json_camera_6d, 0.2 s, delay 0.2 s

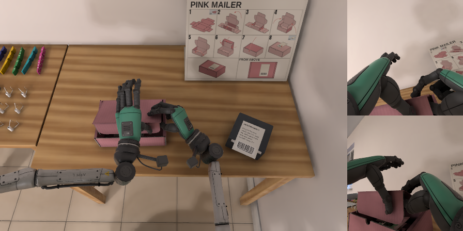R -68 1 757, -91 -13 40, -2 -94 -34, 2, tips 15 38 123, 24 54 125, 8 57 124, -10 43 56, -22 42 51. L -88 -30 725, 23 -45 87, 19 89 41, 96, tips 15 37 106, 21 -129 107, 4 -131 108, -13 -131 105, -30 -124 85. Base. Camera 781, 0 -49 -87
{"right": {"position": [-0.068, 0.001, 0.757], "rotation": [-0.417, 0.314, -0.853, -0.016, -0.941, -0.338], "gripper": 0.002, "thumb": [0.015, 0.038, 0.123], "index": [0.024, 0.054, 0.125], "middle": [0.008, 0.057, 0.124], "ring": [-0.010, 0.043, 0.056], "little": [-0.022, 0.042, 0.051]}, "left": {"position": [-0.088, -0.030, 0.725], "rotation": [0.955, -0.071, -0.287, 0.190, 0.891, 0.412], "gripper": 0.096, "thumb": [0.015, 0.037, 0.106], "index": [0.021, -0.129, 0.107], "middle": [0.004, -0.131, 0.108], "ring": [-0.013, -0.131, 0.105], "little": [-0.030, -0.124, 0.085]}, "base": [0.000, 0.000, 0.000]}

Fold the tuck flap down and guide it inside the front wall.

{"right": {"position": [-0.067, 0.010, 0.769], "rotation": [-0.415, 0.352, -0.839, -0.013, -0.924, -0.382], "gripper": 0.000, "thumb": [0.024, 0.064, 0.111], "index": [0.021, 0.044, 0.120], "middle": [0.005, 0.037, 0.113], "ring": [-0.011, 0.043, 0.056], "little": [-0.021, 0.042, 0.051]}, "left": {"position": [-0.089, -0.026, 0.733], "rotation": [0.955, -0.073, -0.287, 0.194, 0.887, 0.418], "gripper": 0.096, "thumb": [0.015, 0.035, 0.108], "index": [0.021, -0.129, 0.107], "middle": [0.004, -0.130, 0.108], "ring": [-0.012, -0.130, 0.104], "little": [-0.031, -0.125, 0.083]}, "base": [0.000, 0.000, 0.000]}
